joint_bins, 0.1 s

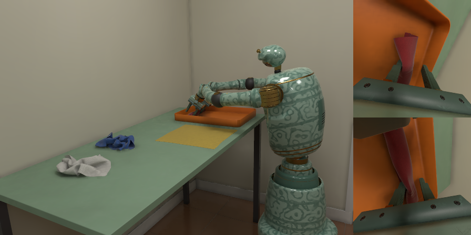R joints 100 26 -87 76 80 -82 -11, 730 -155 33, 57 -2 -82, 82 0 57, 38. L joints 95 -4 -76 50 71 -89 -9, 732 -23 36, 57 0 -82, 82 0 57, 50. Torso joints 204. Base. Camera -325 1872 548, 51 -82 -24, -86 -52 -5

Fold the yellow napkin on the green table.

128 128 128 129 128 127 129 96 128 128 128 128 128 127 128 124 128 128 128 128
